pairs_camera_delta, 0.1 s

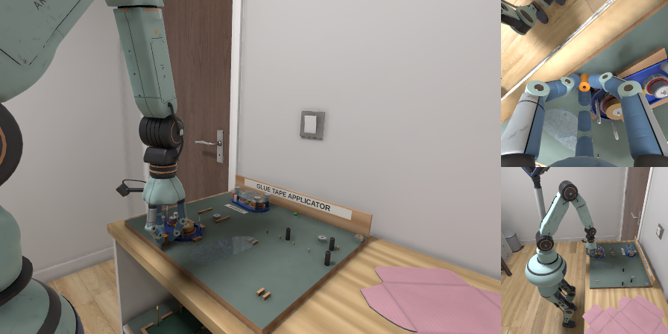R -207 165 643, -5 97 22, 36 -19 91, 11, tips 0 -14 147, 12 7 146, -11 6 147. Base. Camera 357, 4 -97 -23

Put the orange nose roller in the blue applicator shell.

grip=-11 thumb thumb_x=+0 thumb_y=+10 thumb_z=-5 index index_x=-13 index_y=-7 index_z=-7 middle middle_x=+13 middle_y=-7 middle_z=-8 | base forward=+0 left=+0 turn_left=+0.0
